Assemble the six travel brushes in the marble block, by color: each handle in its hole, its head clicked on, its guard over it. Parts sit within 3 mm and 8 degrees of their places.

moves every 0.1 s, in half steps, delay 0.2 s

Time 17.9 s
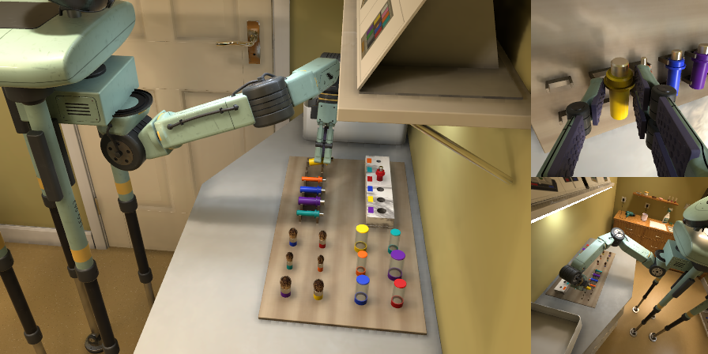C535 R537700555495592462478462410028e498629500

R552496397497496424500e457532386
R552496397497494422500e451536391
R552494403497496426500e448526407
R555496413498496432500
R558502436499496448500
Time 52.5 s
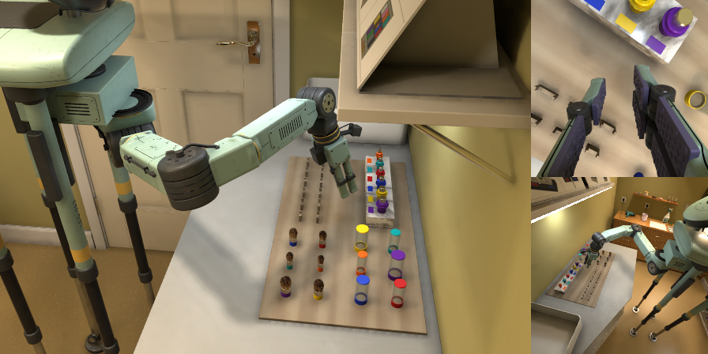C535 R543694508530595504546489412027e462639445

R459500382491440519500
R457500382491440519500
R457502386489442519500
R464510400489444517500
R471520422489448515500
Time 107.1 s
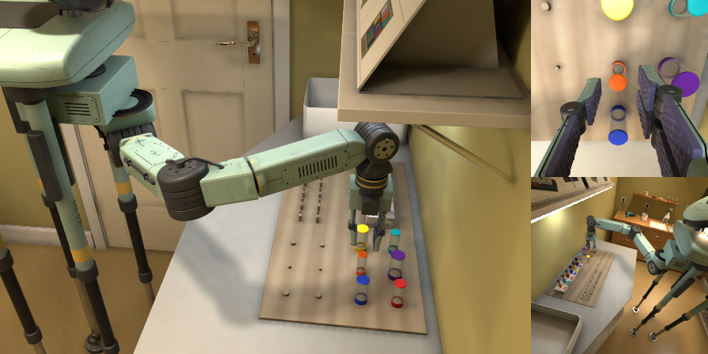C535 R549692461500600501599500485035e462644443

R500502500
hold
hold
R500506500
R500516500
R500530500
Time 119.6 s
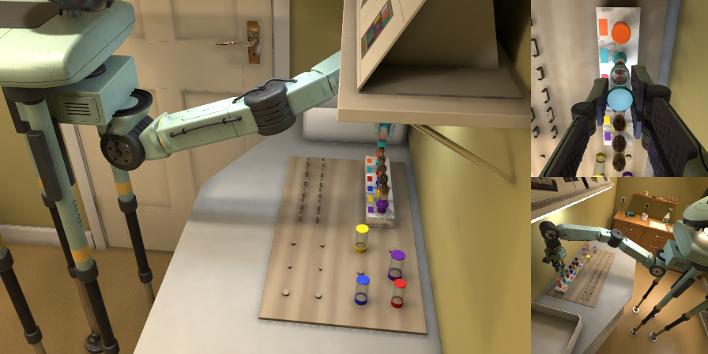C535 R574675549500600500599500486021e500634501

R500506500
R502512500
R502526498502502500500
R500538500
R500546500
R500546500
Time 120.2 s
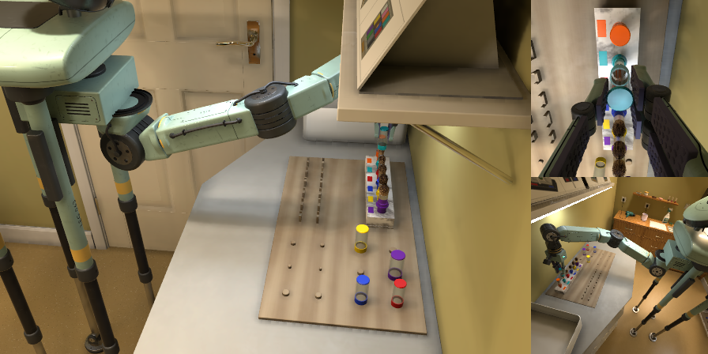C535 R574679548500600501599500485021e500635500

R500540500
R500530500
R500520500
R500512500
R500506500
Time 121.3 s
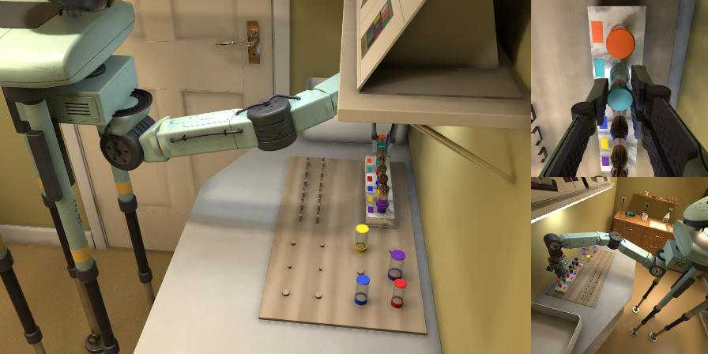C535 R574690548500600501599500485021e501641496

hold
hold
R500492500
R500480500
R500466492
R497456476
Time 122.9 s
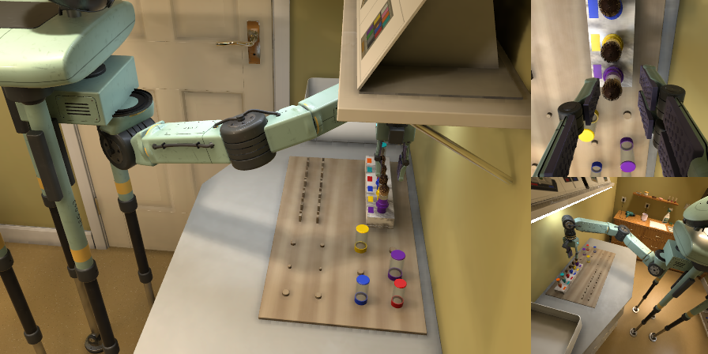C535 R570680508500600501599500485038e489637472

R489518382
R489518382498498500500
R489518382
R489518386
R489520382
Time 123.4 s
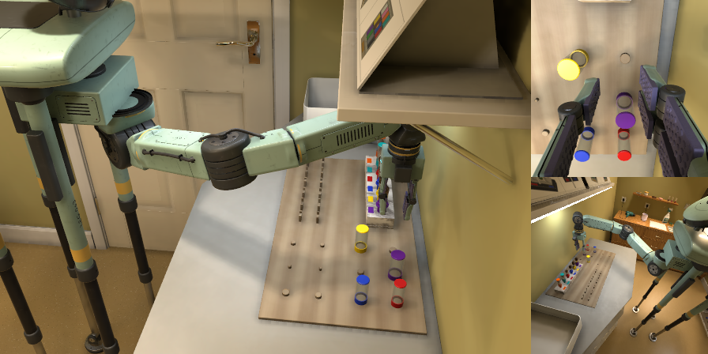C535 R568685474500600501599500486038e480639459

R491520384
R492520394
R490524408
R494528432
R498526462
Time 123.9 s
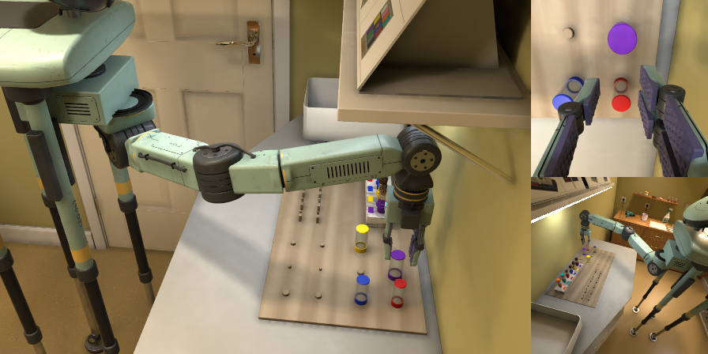C535 R565689447500600501599500486038e476643454

R501516486
R500506496
hold
hold
hold
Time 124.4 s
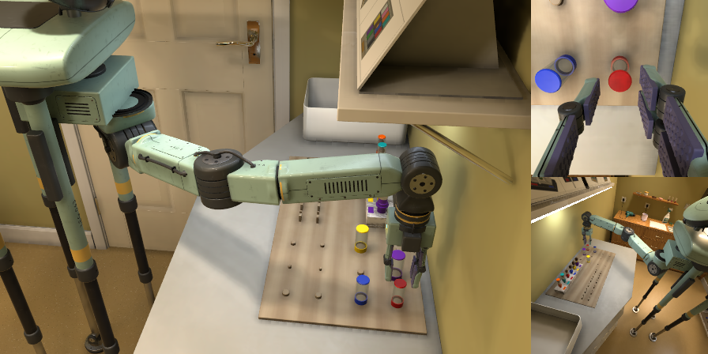C535 R564695437500600500599500486038e476646453

R500510500
R500522500
R500534500
R500542500
R500534500
R500522500500500500477
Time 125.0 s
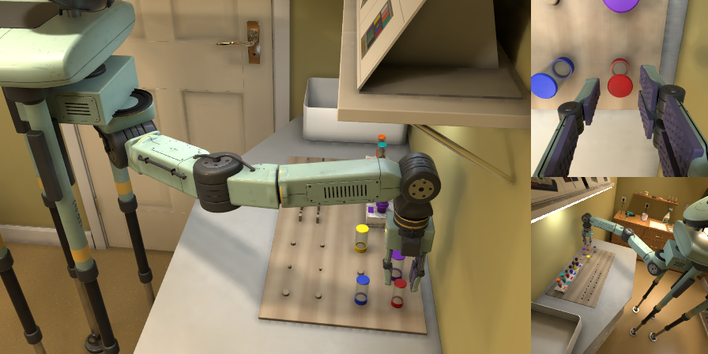C535 R564699437500600500599500486038e476648452

R500508500
hold
hold
hold
hold
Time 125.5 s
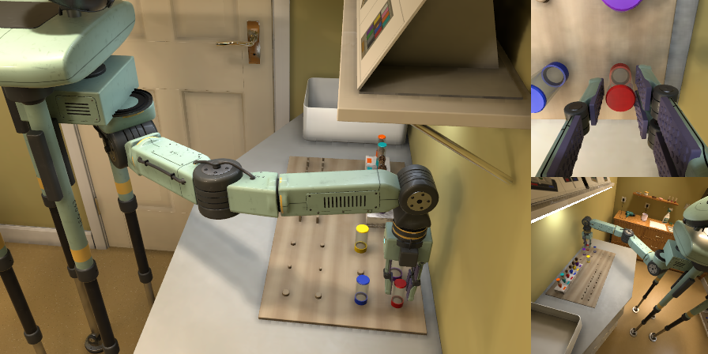C535 R564704437500600500599500486026e475650451

hold
hold
R500498500
R500486500
R500470500
R500446502
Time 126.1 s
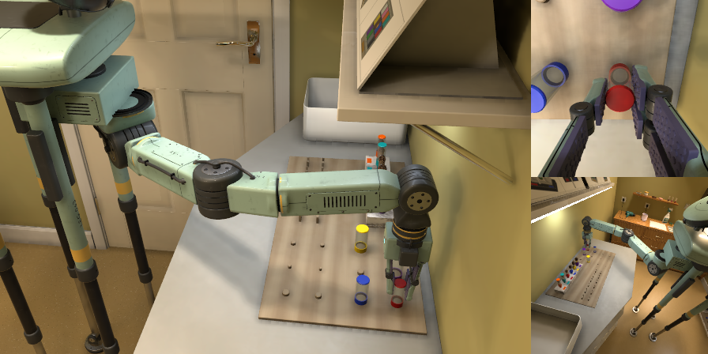C535 R564704437500600500599500486023e475650451

R500426504
R501408514
R502404528
R505414552
R506430572
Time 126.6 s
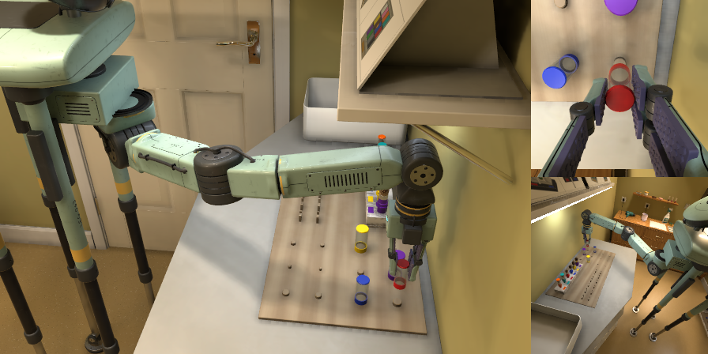C535 R564688438500600500599500486023e477643454

R508454596
R509478610
R509494616
R511500620
R511500622
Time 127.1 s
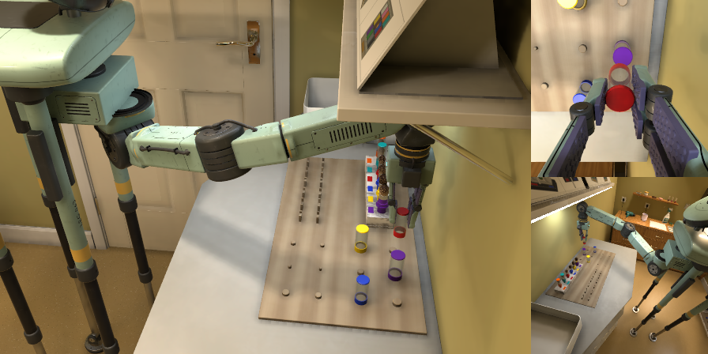C535 R566672459500600499599500486023e478634460

R512500624
R509500622
R510500624
R512500624
R511500620
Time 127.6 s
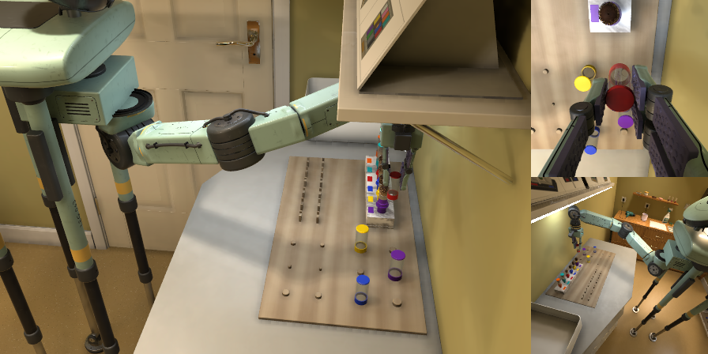C535 R568672488500600500599500486023e484633467

R509500622
R509500618
R508504604
R507508586
R505510556
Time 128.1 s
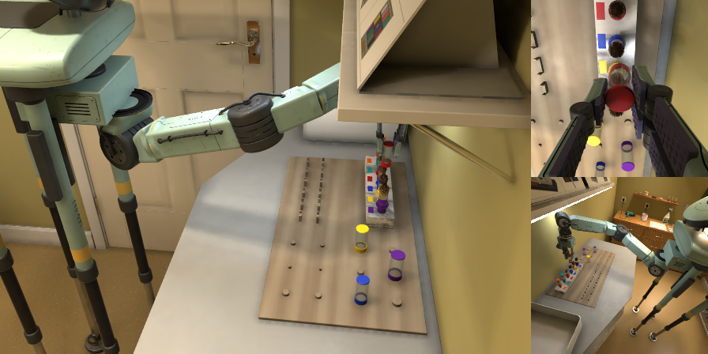C535 R571672523500600500599500486023e493632483

R504508530
R501504512
R500502504
hold
hold
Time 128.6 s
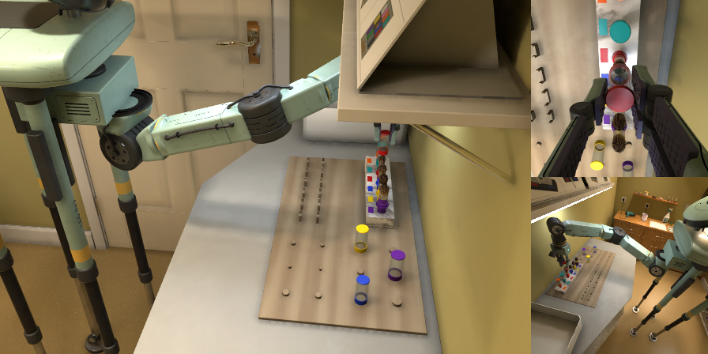C535 R572674537500600500599500486023e497633491

R500504500
R500512500
R500526500
R500538500
R500546500500502500500
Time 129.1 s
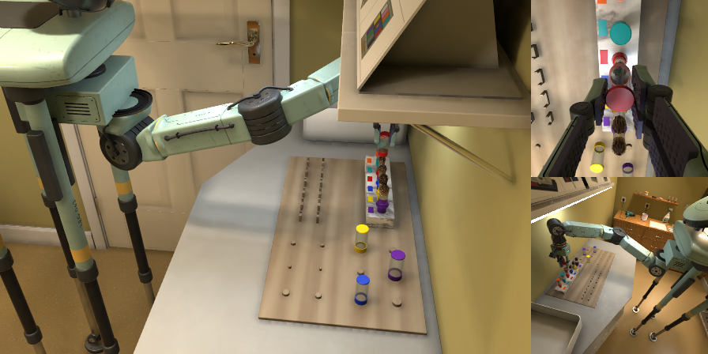C535 R572675537500600500599500486023e497634491

R500548500
R500542500500500500500
R500532500
R500520500
R500514500
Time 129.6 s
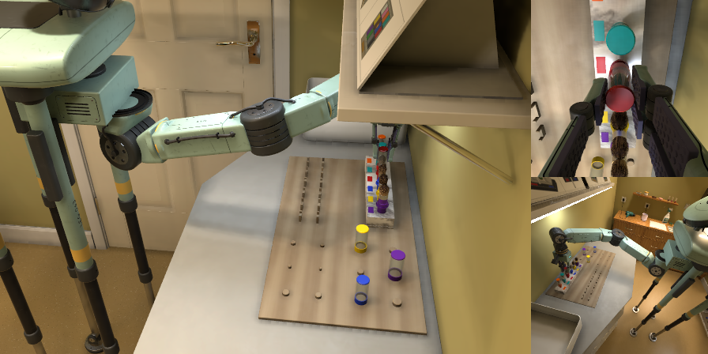C535 R572686537500600500599500485023e498639488

R500508500
hold
hold
R500500500500500500512
hold
hold
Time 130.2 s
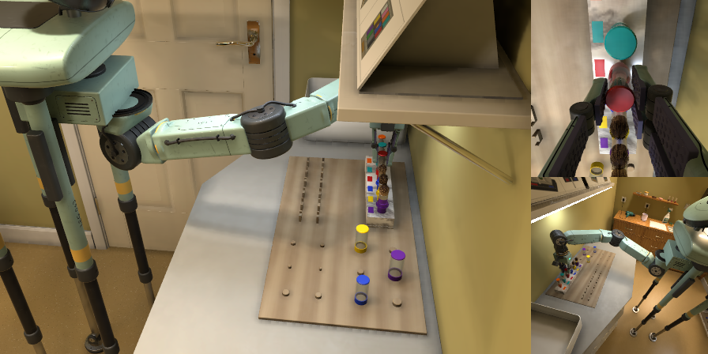C535 R572690537500600500599500486023e498640487

hold
hold
hold
R500494500
R500480500
R498466492
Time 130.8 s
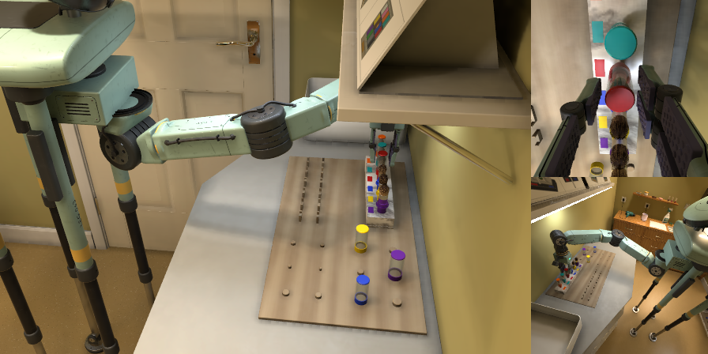C535 R572690537500600500599500486035e498640487

R493456476
R487460449500500500505
R479476419
R472490398
R469496388
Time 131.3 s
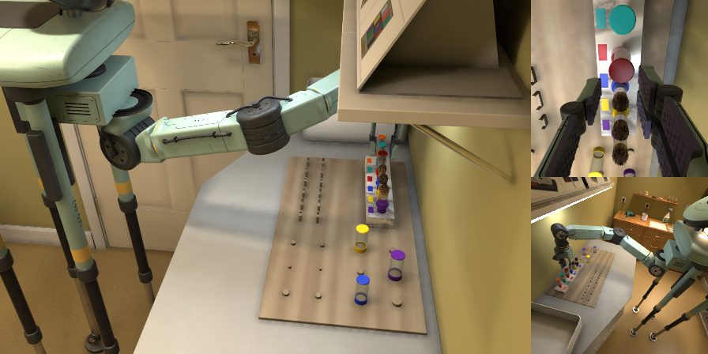C535 R571681532500600500599500486036e496636484

R469500386
R469502388
R467508386
R469512388
R469516386
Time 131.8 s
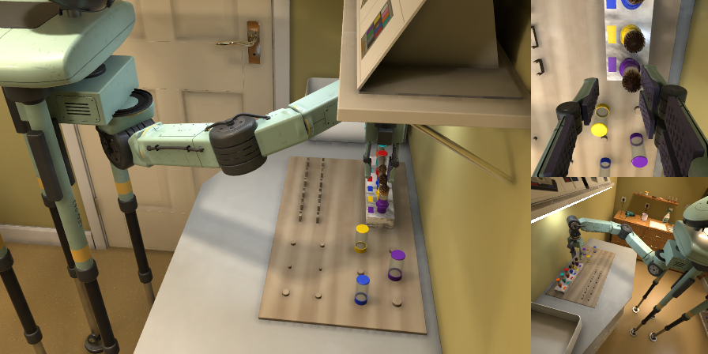C535 R564680506501600500599499486040e483636464

R469518388
R469520390
R469520386
R469520386
R469520388
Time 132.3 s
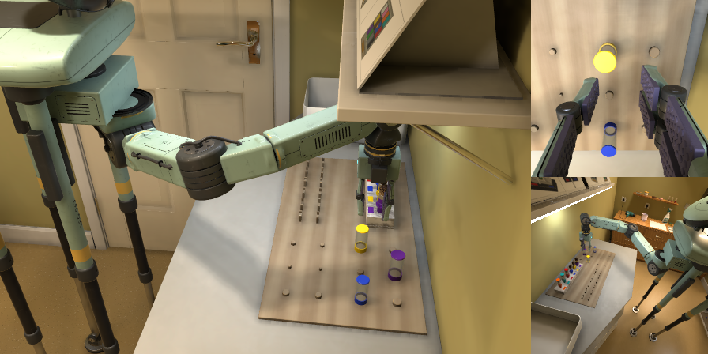C535 R556684476500600500599500486040e469639449

R469522394
R474526409
R482528433
R490524463
R495516486
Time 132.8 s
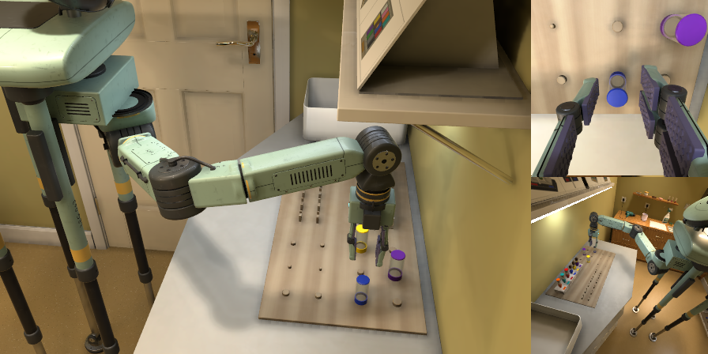C535 R548689447500600501599500486040e458643441

hold
R500502500
hold
hold
R500510500
R500522500
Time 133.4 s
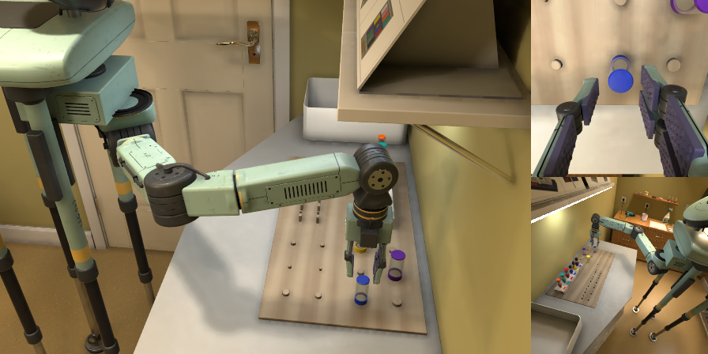C535 R546694440500600500599500486040e456645439

R502536498
R502542498
R500534500
R500520500500500500477
R500508500
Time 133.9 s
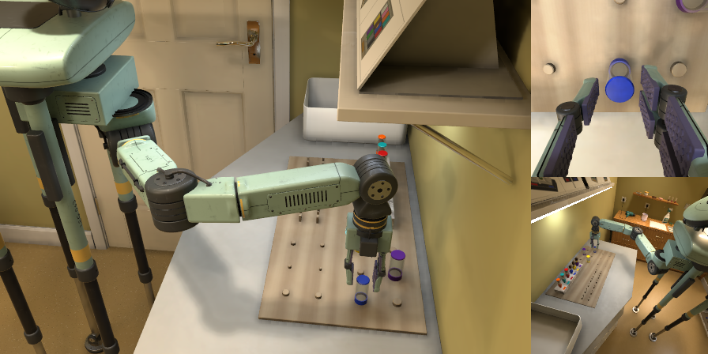C535 R546701439500600500599500486040e456648439

hold
hold
hold
hold
hold
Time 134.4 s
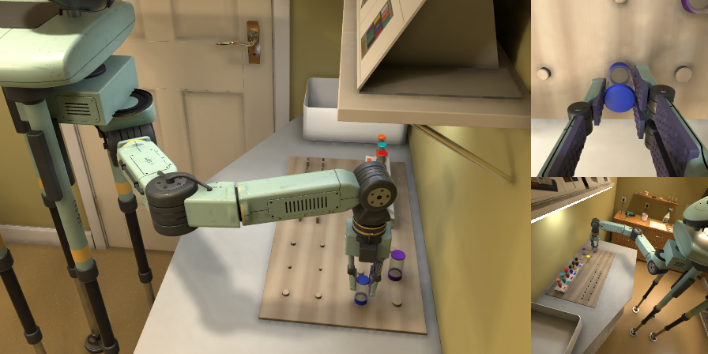C535 R546703439500600500599500486026e456649439

hold
R500498500
R500486500
R500470500
R500444500
R500422504
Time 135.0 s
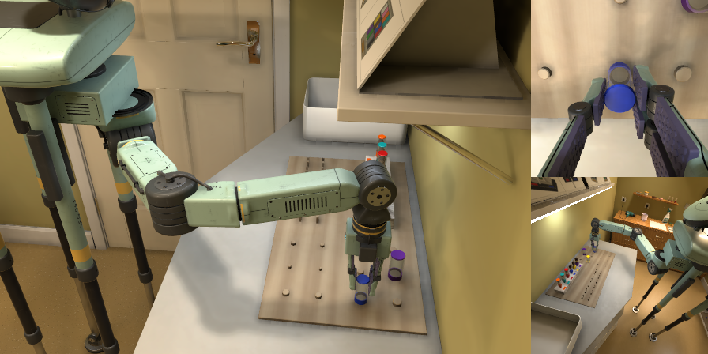C535 R546702439500600500599500486025e456649439

R503406516
R510404529
R517412553
R521432575
R528458594
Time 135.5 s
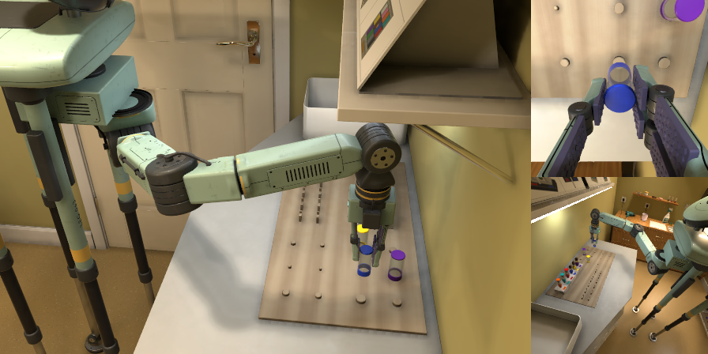C535 R546684441500600500599500486025e458638442

R533482606
R535494616
R535498620
R535500622
R535502620
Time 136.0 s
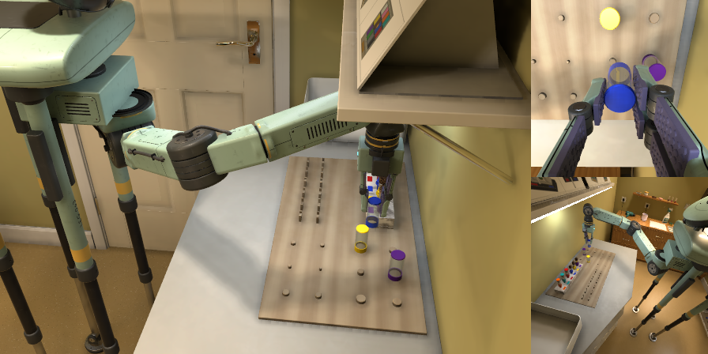C535 R553672464500600500599500486025e468632451

R535502620
R533500620
R533500618
R533500618
R530504604
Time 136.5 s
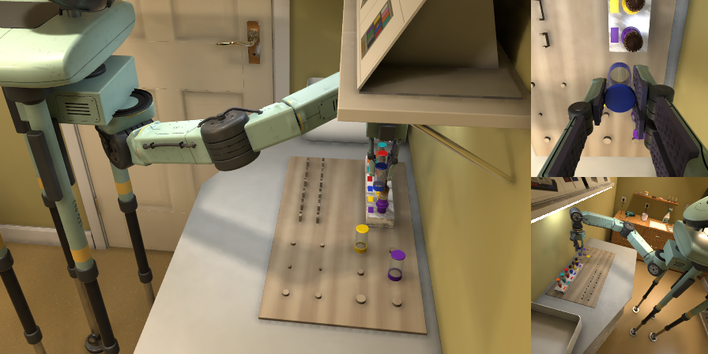C535 R562672497499600500599500486025e482631466

R525508587
R517510555
R510508531
R505506512
hold
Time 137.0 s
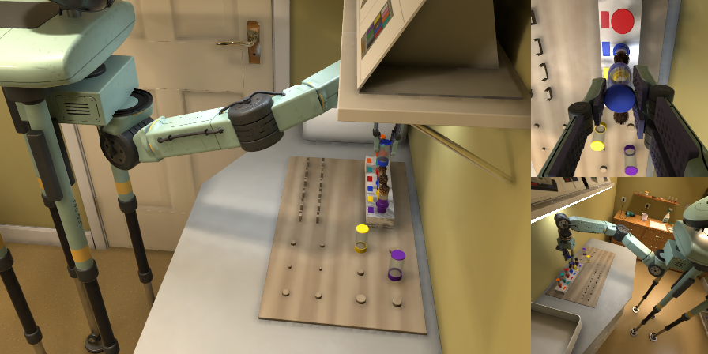C535 R570673525500600500599500486025e493632482

hold
hold
R500504500
R500512500
R500528498
R500540498
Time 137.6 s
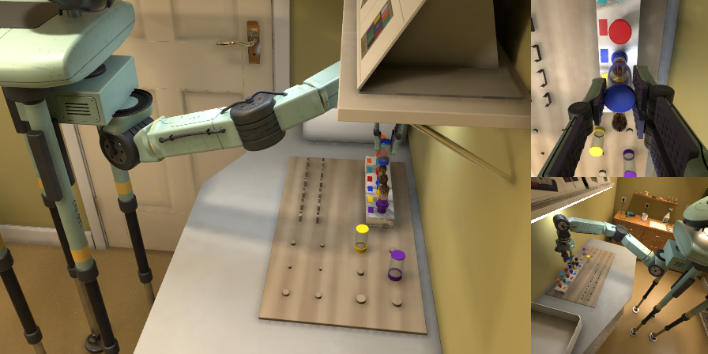C535 R571674526500600500599500486025e494633483

R500546500
R500548502
R500540500
R500530498
R500522498
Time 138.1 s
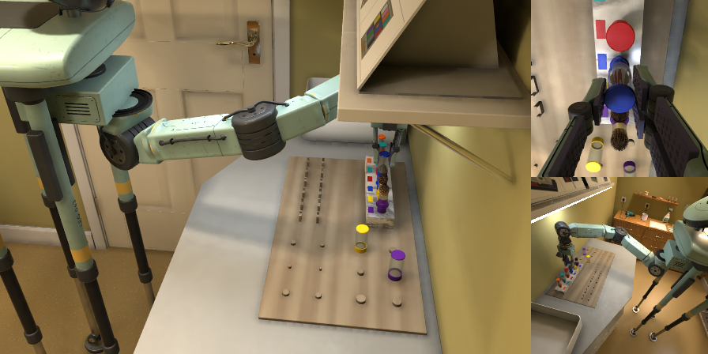C535 R571684526500600500599500486025e494637480

R500514500
R500506502
hold
hold
R500502500500500500512
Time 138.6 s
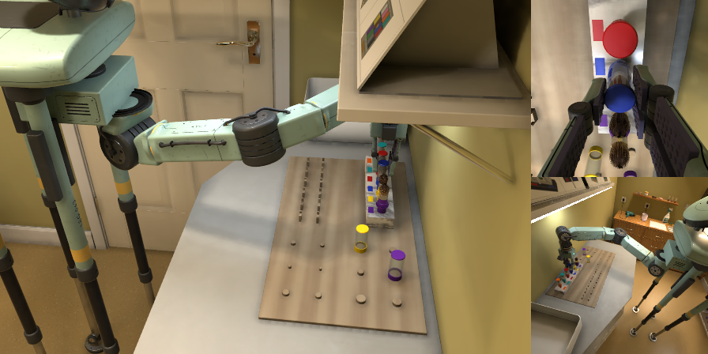C535 R571689526500600500599500486025e494640479

hold
hold
hold
hold
hold
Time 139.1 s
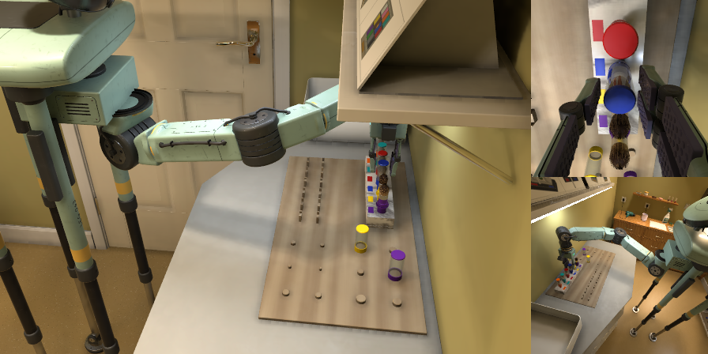C535 R571690526500600500599500485037e494640479

R500492500
R500480500
R495466490
R488456475
R479462447500500500505
R467476420
